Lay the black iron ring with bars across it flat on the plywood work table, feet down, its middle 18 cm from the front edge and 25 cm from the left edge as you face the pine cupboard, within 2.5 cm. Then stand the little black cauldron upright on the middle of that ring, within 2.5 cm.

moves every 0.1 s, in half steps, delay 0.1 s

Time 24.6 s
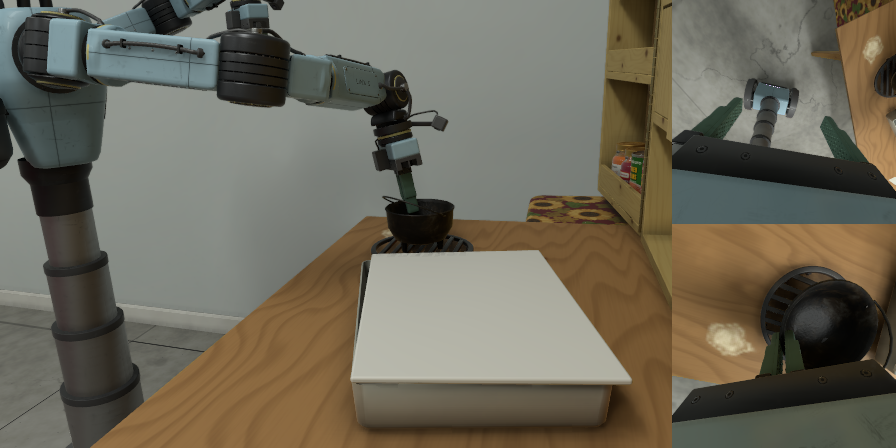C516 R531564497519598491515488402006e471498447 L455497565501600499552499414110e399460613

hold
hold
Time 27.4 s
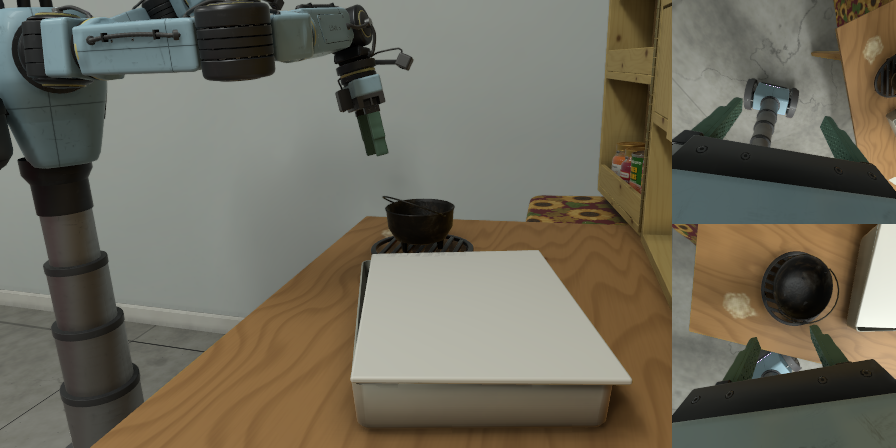C516 R515537496519598491516488402070e467489437 L455497565501600499552499414110e399460613

hold
hold
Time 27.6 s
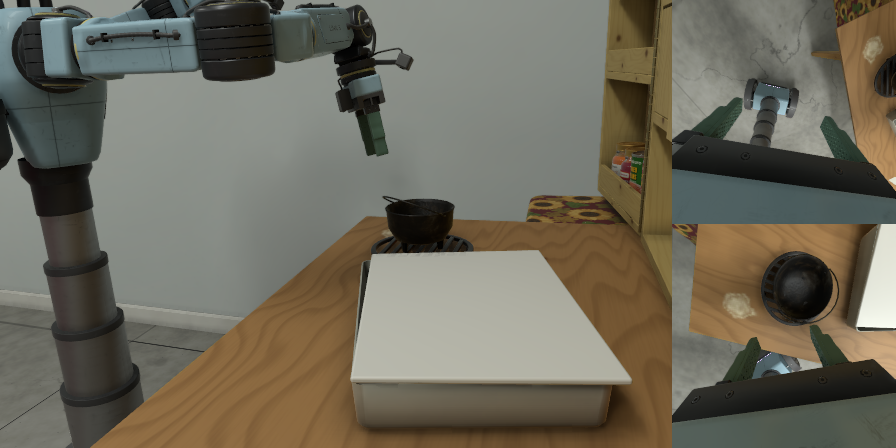C516 R515537496519598491516488402070e467489437 L455497565501600499552499414110e399460613

done
